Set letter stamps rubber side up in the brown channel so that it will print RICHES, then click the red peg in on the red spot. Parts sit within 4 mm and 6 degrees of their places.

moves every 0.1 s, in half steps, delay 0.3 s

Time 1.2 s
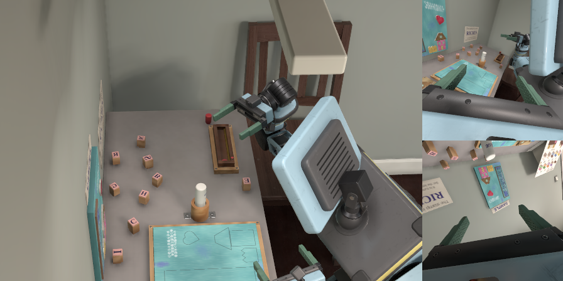C542 R526820620423513438561489422110e569884686 L555823507464518592592492537110e599884439

hold
R500498500 L500496500
R501490502e496492498 L501490502e509486495
R503480501e493484497 L503480501e514474492
R503472501e496474498 L503472501e518464494
R502464499e499468498 L501466502e517458497
R500456500e499460498 L500456500e517450497
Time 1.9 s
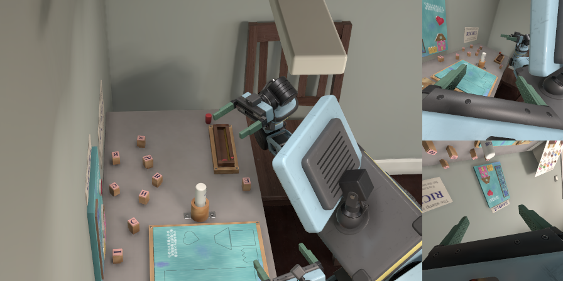C542 R526818620423513438561489422110e569883686 L556821507464518592592492537110e600883439

R501452502500500500500e498454501 L502452499e517444497
R500446500e497446502 L502446499498500501500e512440497
R500448500e498448504 L500448500e511444498
R500454500e501456502 L500454500e510452501
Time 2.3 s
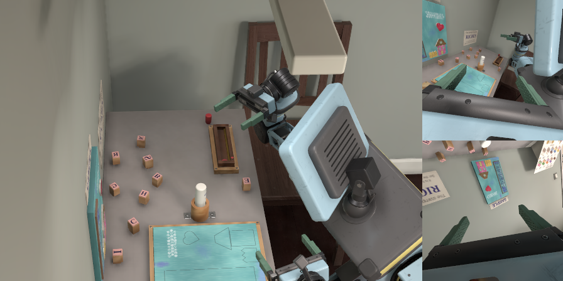C542 R527810620423512438561489422110e568876685 L556812507465518592592492537110e603873438

R500460500498500501500e503462501 L497460499e512456500
R500462500e503466501 L498462501e512460500
R500462500e500462500 L500462500e510460501
R500460500e500460500 L500462500e510460501
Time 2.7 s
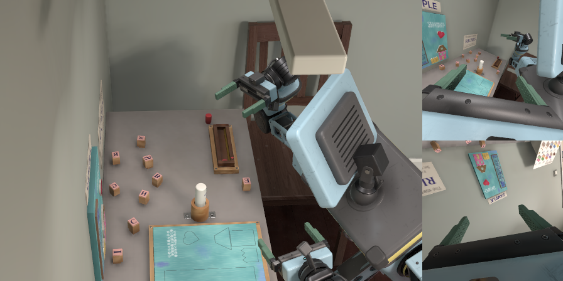C542 R527799620423512438561489422110e568864686 L556801507465518592593492537110e606861438

R500460500e501458502 L499460498e509458499
R499462498e501460502 L499460498e507458500
R499462498e500460500 L500462500e507460500
R500458500e498458501 L500460500e507458500
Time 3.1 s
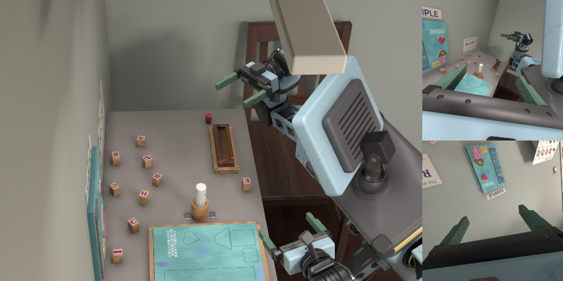C542 R527790621422512438561488422110e568856686 L556793507464518592592492537110e608851438

R500460500e498460501 L500460500e507458500
R500462500e500462500 L500460500e507460500
R500460500e500460500 L500460500e507458500
R500458500e498458501 L500458500e507456500
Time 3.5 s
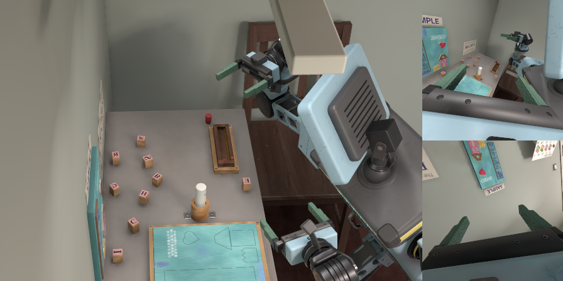C542 R527781620422512438561488422110e568847686 L556784507465518592592492537110e609842438

R500458500e498458501 L500458500e507456500
R500458500e500460500 L500460500e507458500
R502458499e500458500 L500458500e507456500
R502460499e500460500 L500458500e509456499
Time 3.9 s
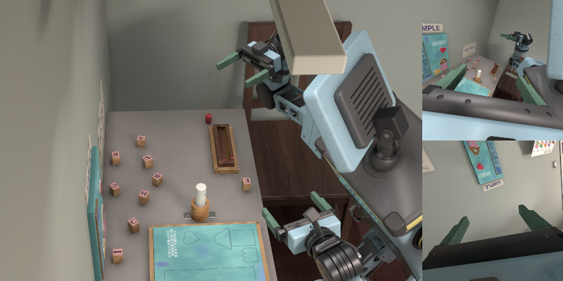C542 R527772620422512438561488422110e568838686 L556775507465518592592492537110e610832438

R500462500e500462500 L500460500e510458501
R500460500e502462499 L500462500e510458501
R500458500e502460499 L500460500e513456502
R500462500e502462496 L499462498e515454502
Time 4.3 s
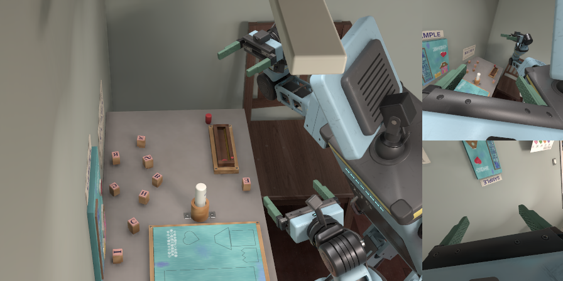C542 R527763620422512438561488421110e568829686 L556766507465518592592492537110e612822438

R500470500e504472495 L497470499e518460503
R497480499e504480495 L497480499e515470502
R496490498502500499500e501488497 L497490499502500499500e510484501
L497498499e506496499
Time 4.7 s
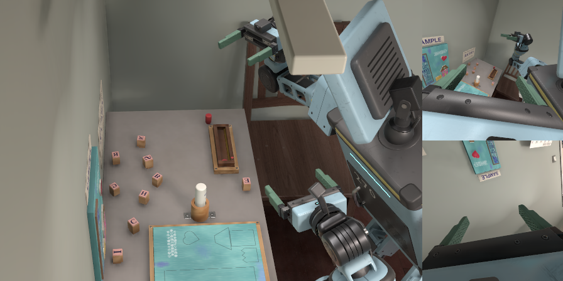C542 R527754620422512438561489421110e568820686 L556757507465518592592493537110e614812439

R500498500 L499498498
hold
hold
hold
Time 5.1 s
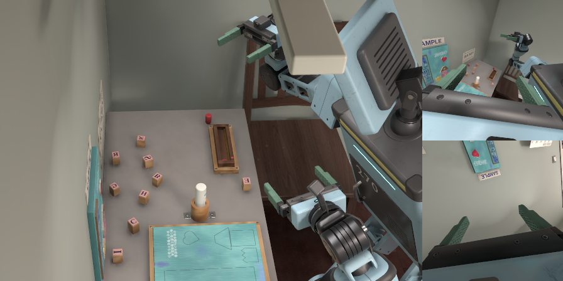C542 R526753620422513438561489421110e569817685 L555756507465518592592492537110e617808439

R500498500 B501500500
B508502500
B521506500
L495502496 B536511500
B547514500
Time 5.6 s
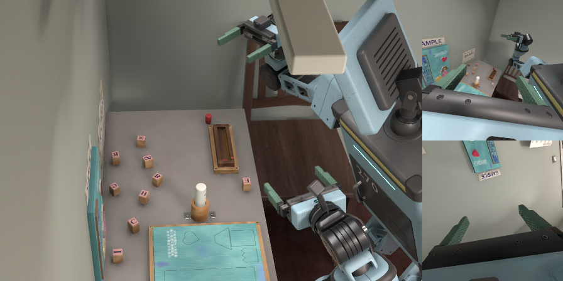C542 R526753620422513438561489421110e568817685 L555756506465518592592492537110e617808439

B553516500
B553516500
B548514500
B538511500
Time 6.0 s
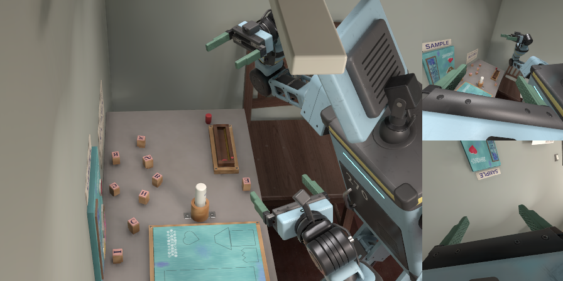C542 R516753611422512438561489421110e558817675 L545756497464518592592492537110e606808429

B524507500
B509502500
hold
hold
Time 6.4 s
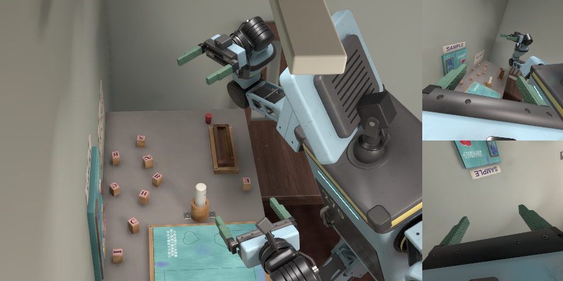C542 R498753595422513438561489421110e542817661 L528756481465518592592491537110e590808414

hold
hold
hold
hold
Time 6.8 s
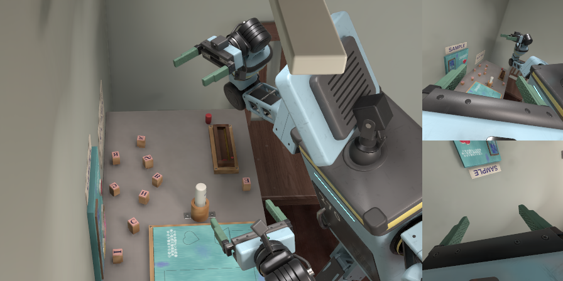C542 R498753595422512438561489421110e540817659 L527755481465518592593492537110e588808413

hold
R497504502498502497460 L500500500
R493512504494504490460
R485532514485508474460
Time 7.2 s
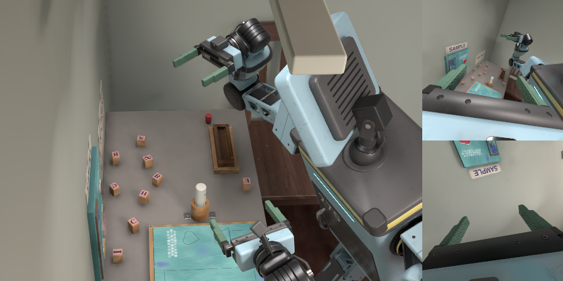C542 R497753594422513438561489421110e540817659 L527756480465518592592492537110e588808413

R475554524474516460464
R466574532467524448500
R459588536460528440500
R455594538457532439500
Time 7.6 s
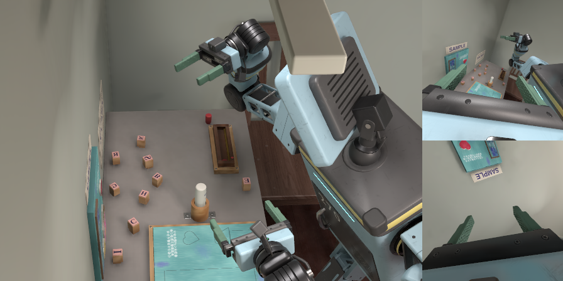C542 R496756595422516440557479420080e540819659 L527756480465518592592492537110e588808413

R456596540458536441500
R457594542459540443500
R457594542457544444500
R458594539458548446500
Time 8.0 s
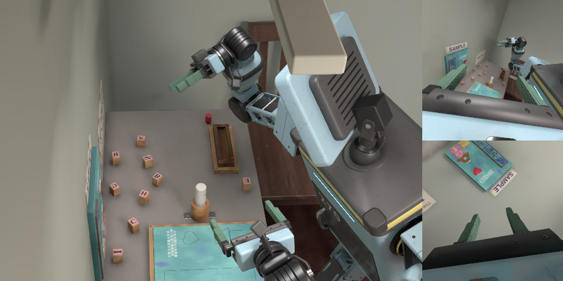C542 R487774603421533449522438425058e545829656 L527756480465518592592492537110e588808413

R458592539459550447500
R459592541459552450500
R459594541460556452500e506520487
R458594539461558454500e500518484
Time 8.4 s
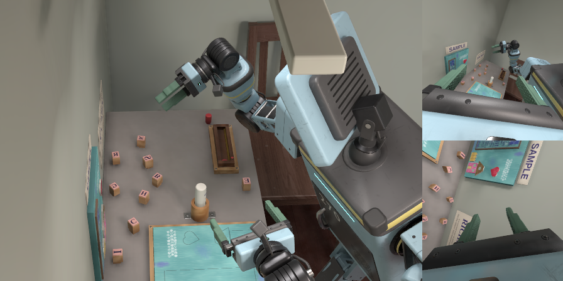C542 R477795612424552460470418451058e550836654 L527756480465518592592492537110e588808413

R458592539462562455500e495514487
R461592540463564457500e492512486
R461592540466566458500e485512483
R460590538468568461500
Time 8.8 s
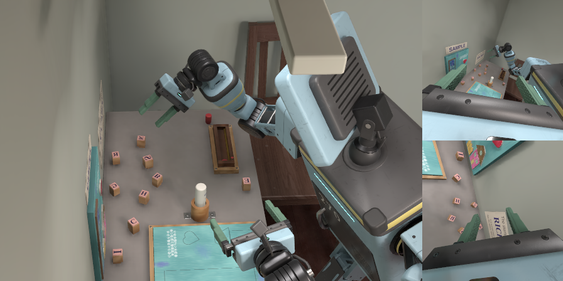C542 R468816621432568472430429498058e552840651 L527756480465518592592492537110e588808413

R461590537470568465500
R467580531474564469500
R473566525479556473500
R484542516487536482500
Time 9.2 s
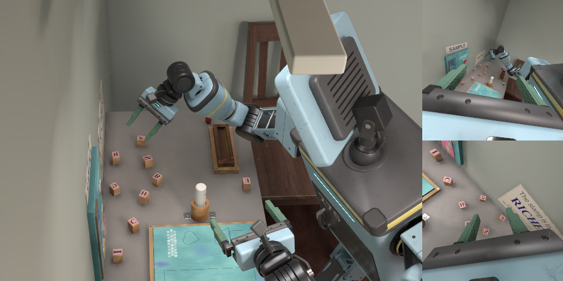C542 R459837630444581483425459552058e549842648 L527756480465518592592492537110e588808413

R493522509493518492500
hold
R500502500500502500500
hold
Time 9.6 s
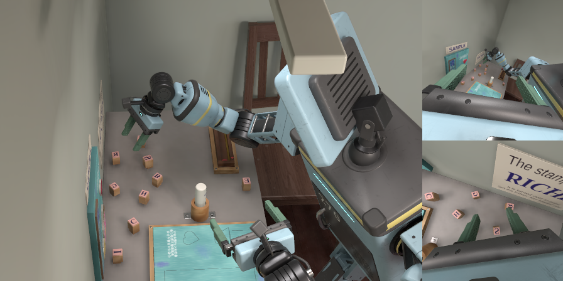C542 R454851636455589489446483583058e544844644 L527756480465518592592492537110e588808413

hold
hold
R498498504500502500490
R492496510497506499500
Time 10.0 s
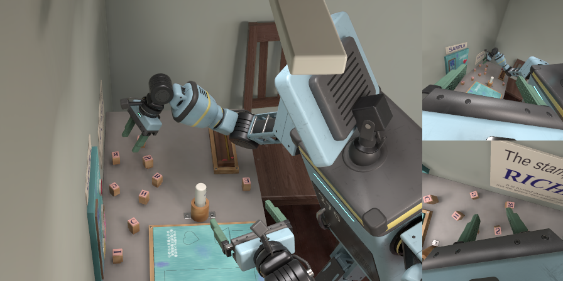C542 R453852636456589489449485585058e544844643 L527756480465518592592492537110e588808413

R479500519493512497500
R470508532491520496500
R460530542487526498500
R454552548485528498500
R460566542488526495500
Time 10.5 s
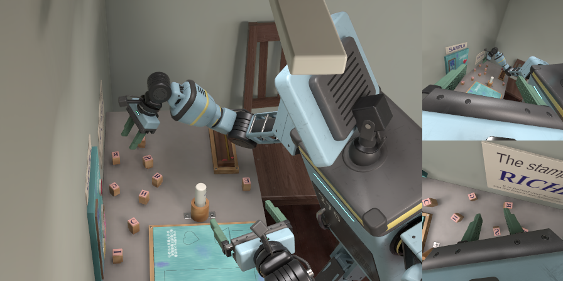C542 R451852638456589489453487587048e542843643 L527756480465518592592492537110e588808413

R470566532492522498500
R482548517496514500500
R491526508498506501500
R497510502
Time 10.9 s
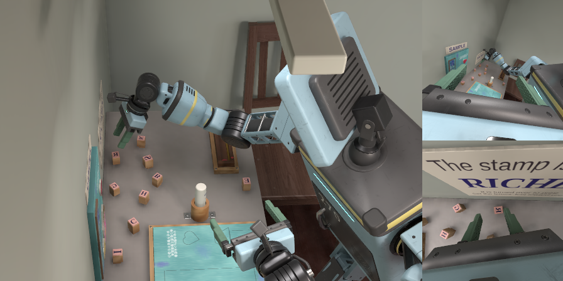C542 R443862648457589489471498596048e537841641 L527756481465518592592492537110e588808413

R500504500500500500500
hold
hold
hold
